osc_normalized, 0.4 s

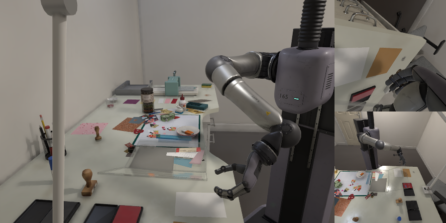R 544 50 109, 53 -78 -33, 59 62 -52, 39, tips 12 13 104, 18 65 105, 3 65 105, -11 66 102. Camera 950 381 487, -56 -76 -34, -79 61 -4

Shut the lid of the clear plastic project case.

[0.060, -0.266, 0.137, 0.068, -0.169, -0.262, 0.03, 0.000, 0.000, 0.000, 0.000, 0.000, 0.000, 0.000, 0.000, 0.000, 0.000, 0.000, 0.000]
